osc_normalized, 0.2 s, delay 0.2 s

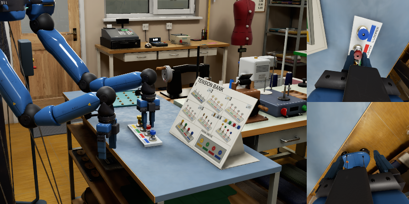R 555 -139 47, 0 0 -100, 0 -100 0, 94. L 638 140 66, 0 0 -100, -78 -62 0, 24. Base. Camera 1086 -1371 652, -26 92 -29, 96 27 1

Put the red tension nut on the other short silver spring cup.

[0.000, 0.000, 0.000, 0.000, 0.000, 0.000, -1.00, 0.003, 0.002, 0.000, 0.000, 0.001, -0.666, 0.57, 0.000, 0.000, 0.000]
